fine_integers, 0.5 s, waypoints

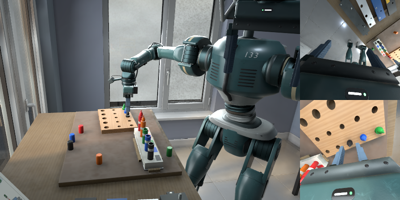R 256 -438 87, 0 -1 -100, -66 -76 0, 35. L 508 226 423, 0 0 -100, 0 -100 0, 110. Base. Camera 950 371 509, -68 -65 -34, -70 71 4
25622,-43802,8651,29390,-10975,76,3537,50784,22557,42347,31415,14,11,11000,0,0,0

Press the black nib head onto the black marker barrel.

25565,-43721,6402,29387,-10990,94,3537,50790,22552,42344,31416,13,12,11000,-3,-2,0
